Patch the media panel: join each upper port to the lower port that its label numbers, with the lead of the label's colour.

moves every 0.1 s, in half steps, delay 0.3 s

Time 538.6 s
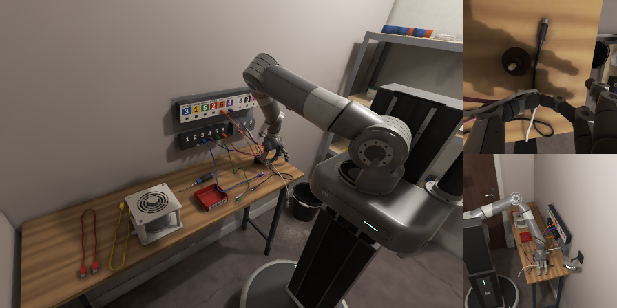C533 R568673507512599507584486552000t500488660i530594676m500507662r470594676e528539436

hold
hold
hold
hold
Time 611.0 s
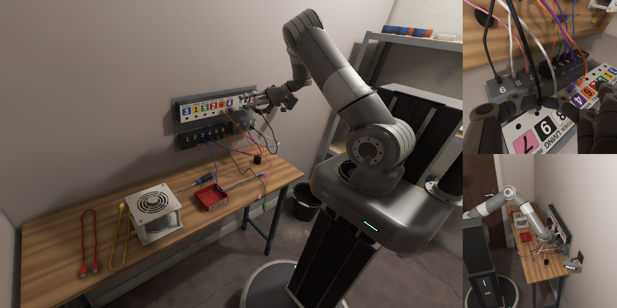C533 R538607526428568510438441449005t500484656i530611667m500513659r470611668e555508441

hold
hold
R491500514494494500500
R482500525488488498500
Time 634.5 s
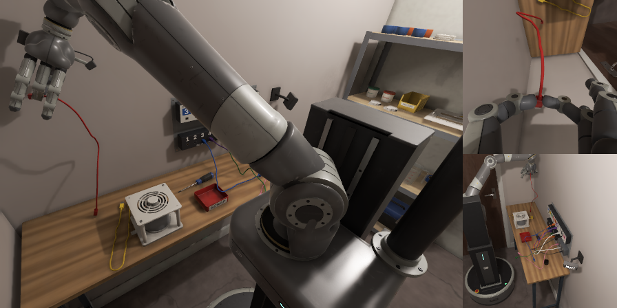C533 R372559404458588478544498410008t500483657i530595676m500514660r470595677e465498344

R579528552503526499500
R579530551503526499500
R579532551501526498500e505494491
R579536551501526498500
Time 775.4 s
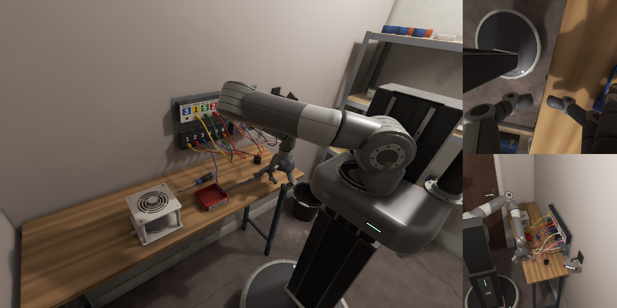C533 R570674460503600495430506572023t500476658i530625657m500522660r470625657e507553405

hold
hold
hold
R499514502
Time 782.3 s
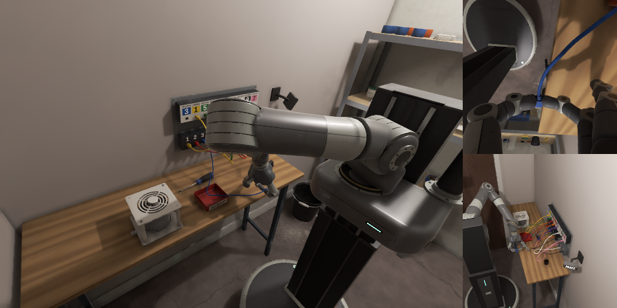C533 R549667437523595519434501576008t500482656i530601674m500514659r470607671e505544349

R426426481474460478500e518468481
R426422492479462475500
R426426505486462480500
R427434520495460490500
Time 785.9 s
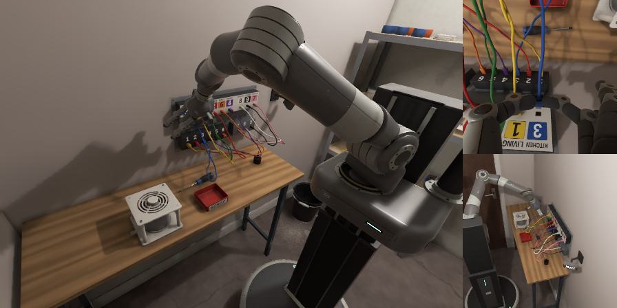C533 R467606471474588539419502441009t500482656i530611667m500514660r470617663e516510357

Rr500505495
hold
hold
hold
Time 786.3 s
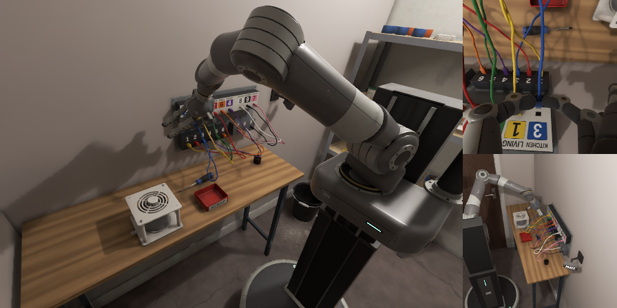C533 R467606471474588539419502442009t500482656i530625657m500514660r470622659e516510357

hold
R500498500
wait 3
R489500513497498497500
R480498527
R478500530497500497500
R483500523
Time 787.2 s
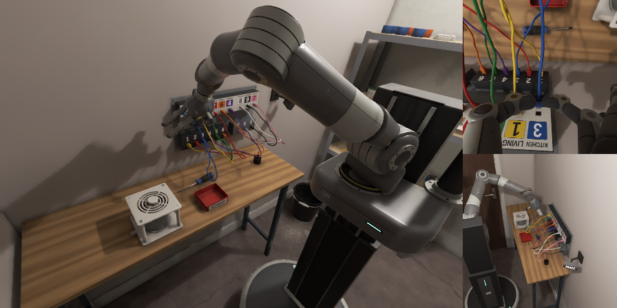C533 R467606471474589539419502441009t500482656i530626656m500514660r470623658e516510357

R487498519
R488498515
R491500514
R492500510
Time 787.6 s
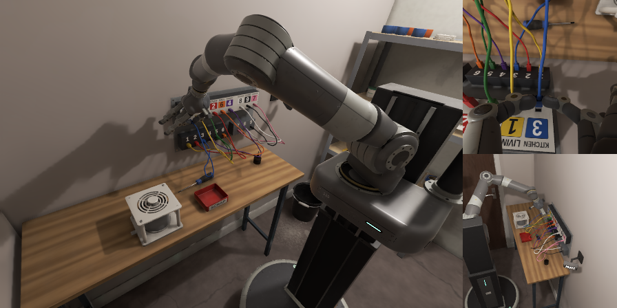C533 R463606477476590537419502441009t500482656i530626656m500514660r470623658e514513363

R495498507
hold
hold
R495502507503500499500
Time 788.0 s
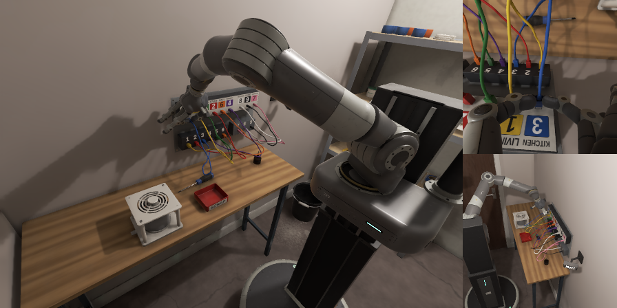C533 R461605480476590537419502441009t500482656i530626656m500514660r470623658e513515366

R493502508503500497500
R490502509503500497500
R489502513503500497500
R488502515504500495500
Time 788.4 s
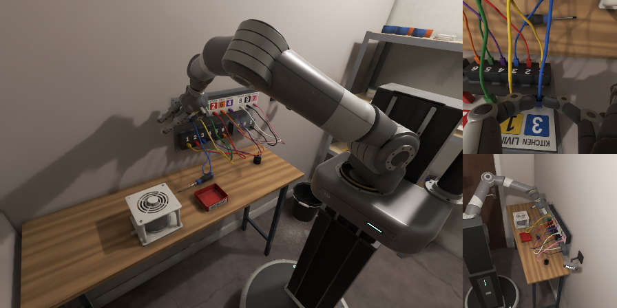C533 R461606480476590538420504441009t500482656i530626656m500514660r470623658e512515366

R487504517
R488504515501500498500
hold
hold
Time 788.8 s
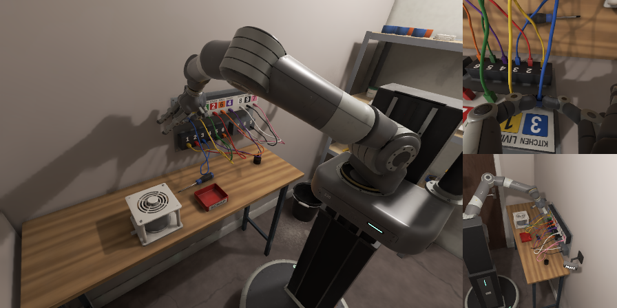C533 R460606481479589540420508441009t500482656i530626656m500514659r470623658e511518366

R492504510500498500500
hold
hold
R495502507t500504498m500493497r500502498
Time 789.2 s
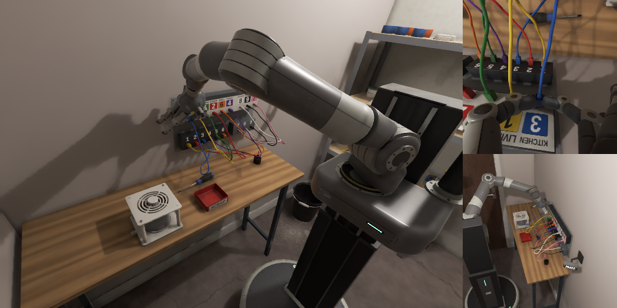C533 R460606481480589540419508441009t500482656i530626656m500514659r470623658e511519366

R499500502t500499500m500499500r500501500
Rt500498500m500501500
Rt500497500m500503500
R502502501499496502500r500499501
R505504498499490504500r500501500
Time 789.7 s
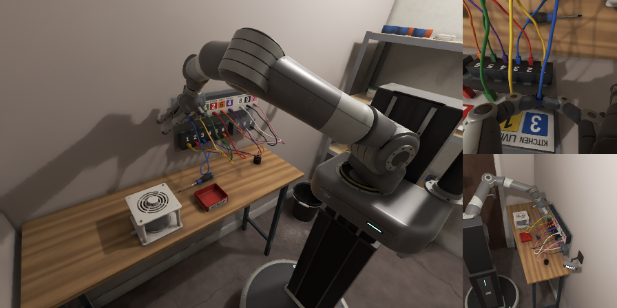C533 R460605481480589540420508441010t500481656i530626656m500514660r470623659e511518365

R509504493497488503500
R511502487497490503500
R511504487498492506500
R509502488499492504500t500500501m500501500
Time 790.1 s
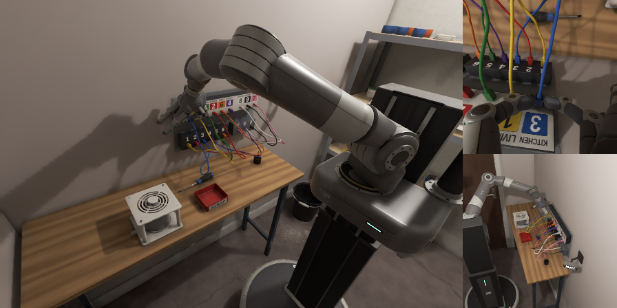C533 R460605481477589539422507438015t500479656i530626656m500517660r470623658e512517366

R507502494i500499501
Rr500502498
Rt500500501m500501500
hold
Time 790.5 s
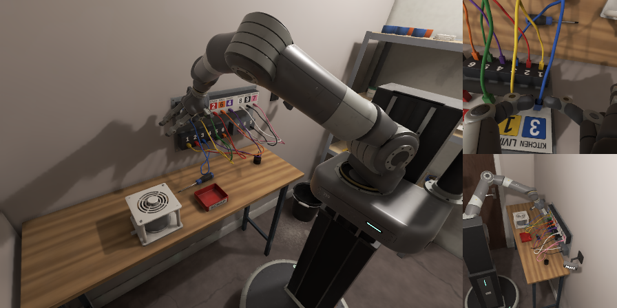C533 R462606478472589536426504433015t500479656i530626656m500517660r470622659e514512366

R500500500t500504501m500496500
Rt500505501r500503497
Rm500495500
Rt500504500
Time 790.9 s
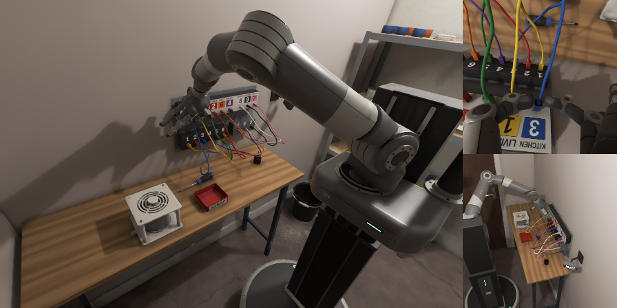C533 R462606478472589536426504432017t500479657i530625656m500518660r470622660e514512366

R500500500499500502500t500501499i500499501m500497499r500503497
Rt500506496i500495505m500489494r500500499
Rt500510494i500493506m500484491r500496503
Rt500508496i500493506m500488494r500493505
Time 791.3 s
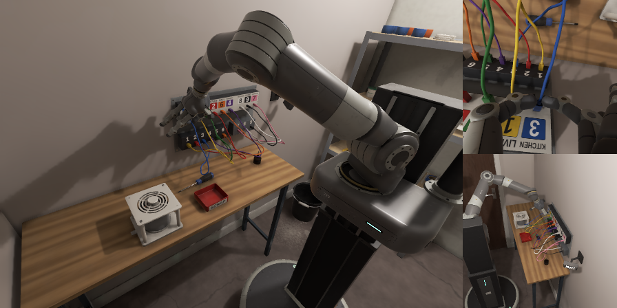C533 R462606478472589536426504432007t500483658i530625656m500514660r470621660e514512366

Rt500509496i500492506m500488494r500494504
Ri500492506r500497502
Rt500508496i500492506m500490495r500499500
Rt500507497i500492505m500492496
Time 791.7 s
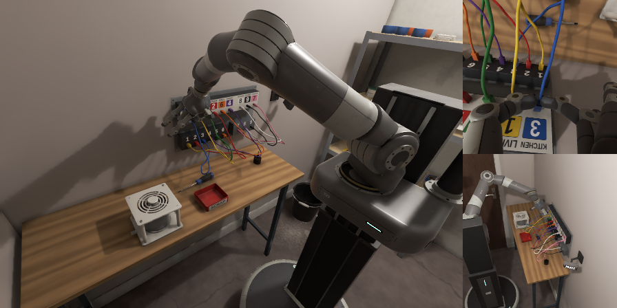C533 R462606478472589536426504433004t500483658i530618663m500511659r470611668e514512366

Rt500505497i500492505m500494497
Rt500505498i500508494m500496498r500508495
Ri500518487r500508495
Rm500495498
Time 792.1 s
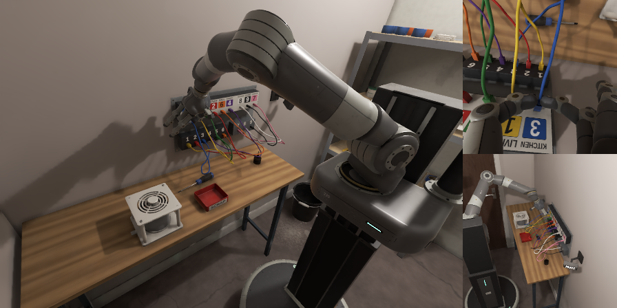C533 R462606478472589536426504433004t500483658i530608669m500511659r470603673e514512366

Ri500511491r500508494
Rr500508494
hold
Rr500507494
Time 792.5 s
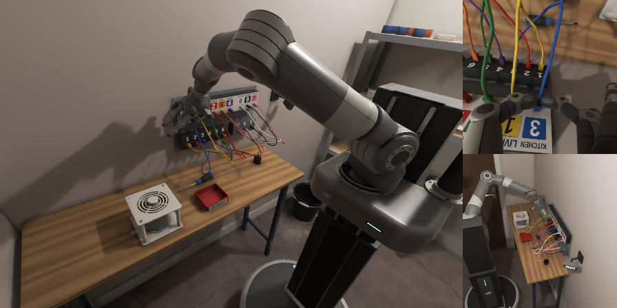C533 R462606478472589536426504433005t500483659i530623659m500511660r470610669e514512366

Rr500507494
hold
hold
R494500504501498496500
R491502507504498495500
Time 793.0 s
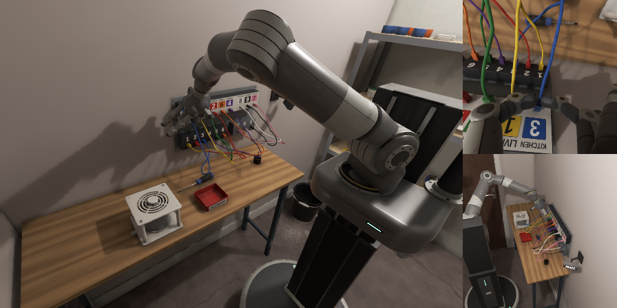C533 R462606478472589536426504433005t500483659i530626656m500511660r470616664e514512366

R490502511504500495500
R489500513
R487502517501500498500r500507494
R487502519
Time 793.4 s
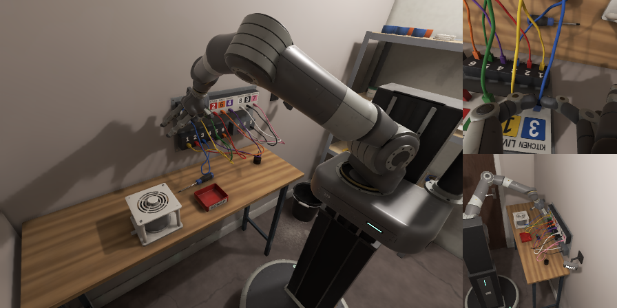C533 R462607479474589537427506432005t500483659i530626656m500511659r470618663e514513366

R483504522503498499500r500507494
R480504525r500505496
R480506525
R483506522
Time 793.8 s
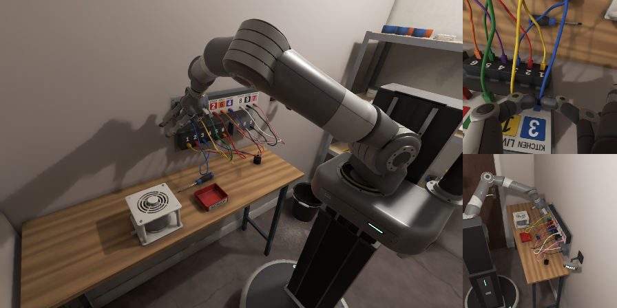C533 R461607479476589538426508433005t500483659i530626656m500511659r470623659e512515366

R488502515
R493500508
R495500507
R495500507
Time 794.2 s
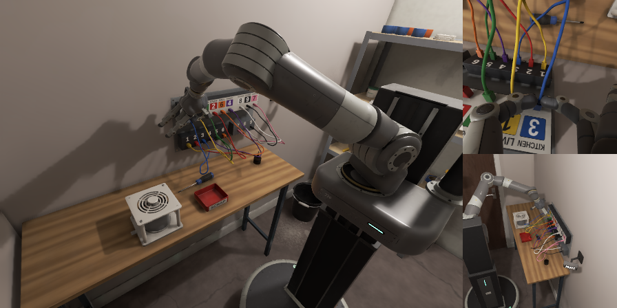C533 R461606479477589539426510434005t500483659i530626656m500511659r470625657e512516366

hold
hold
R494504511
R493506512
R490508516
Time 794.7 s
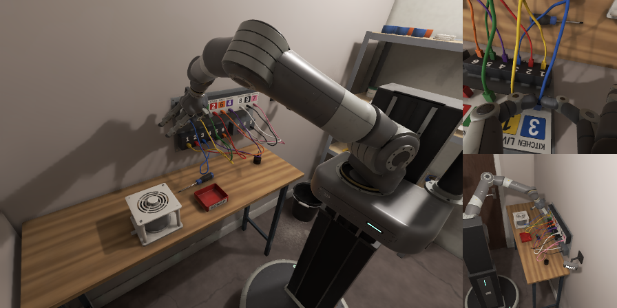C533 R461606479476589539426509433005t500483659i530626656m500511659r470625657e512515365

R489510519
R488512521
R485512522
hold
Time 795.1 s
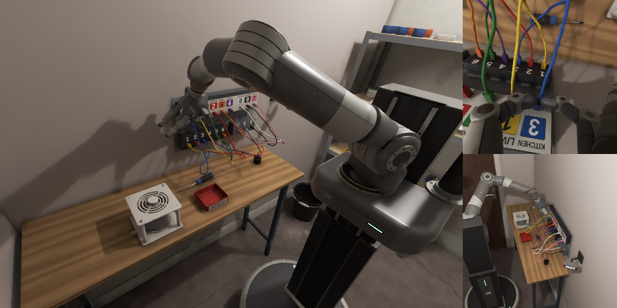C533 R461606479476589539426510433005t500484659i530626656m500511659r470625657e512516366

R483512522
R483510522
R486508520
R491506514
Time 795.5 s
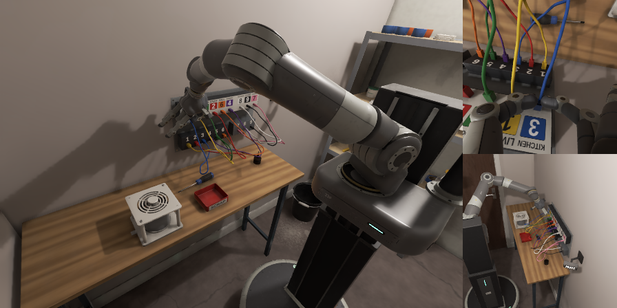C533 R461607480477589540426510434005t500484659i530626656m500512659r470625657e512517365

R495502507
R496502505
hold
hold
R494504511
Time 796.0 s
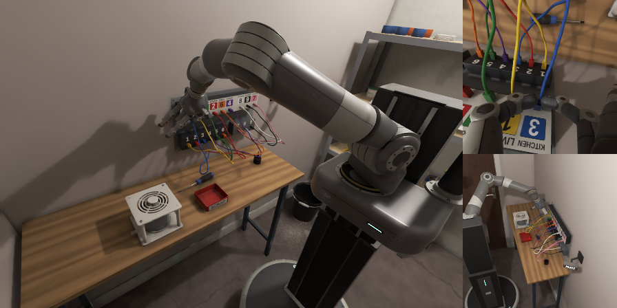C533 R461606479476589540426510433005t500484659i530626656m500511659r470625657e512516365

R491506514
R487506517
R486508520
R484508520
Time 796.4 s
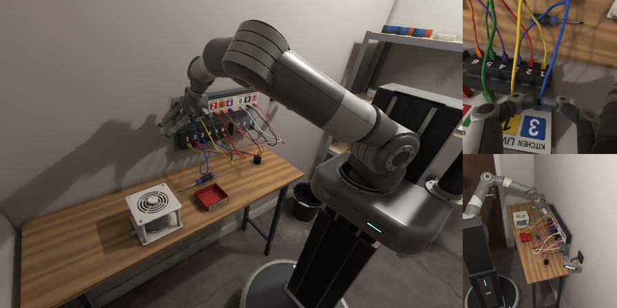C533 R461606479476589539426510433005t500484659i530626656m500512659r470625657e512515365

R484508520
hold
hold
R482508519
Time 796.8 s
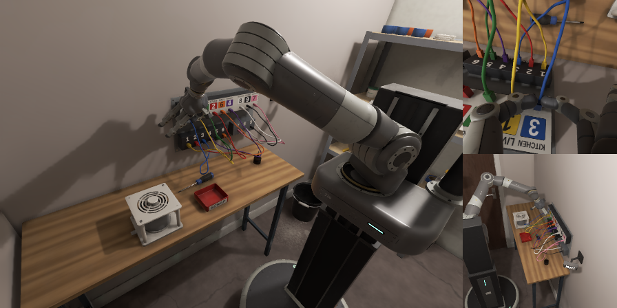C533 R461606480477589539426510433005t500484659i530626656m500512659r470625657e512516366

hold
R480510518
R479510516
R479508516
R481506516
hold
R482504519
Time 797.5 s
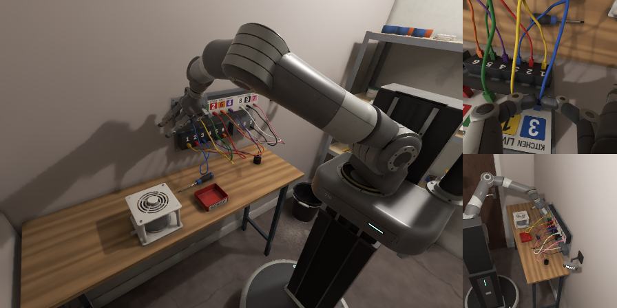C533 R461607479477589540426510434005t500483659i530626656m500511659r470625657e512517365

R482506519
R482508519
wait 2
R482508519497496501500
R480510520498498499500
R480512520498500499500
R477512521497500501500
R477510521497500503500
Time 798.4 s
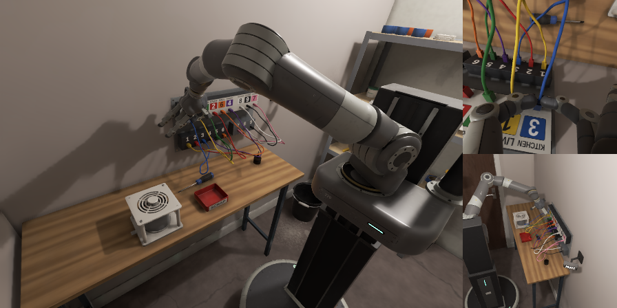C533 R461607480477589540425510434005t500483659i530626656m500511659r470625657e512517365

hold
R479510522
R483510522
R485508518
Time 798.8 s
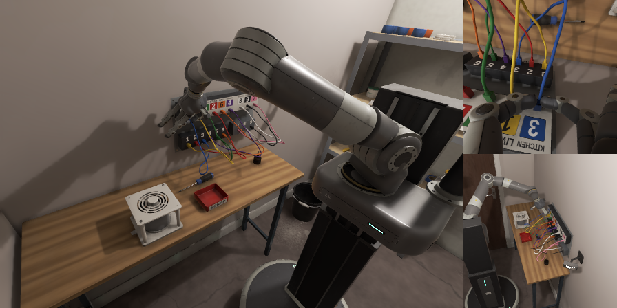C533 R461607480479589540424511436005t500483658i530626656m500511658r470625657e511518365

R489506513497494501500
R492502510
R495502507
R496502505497496501500
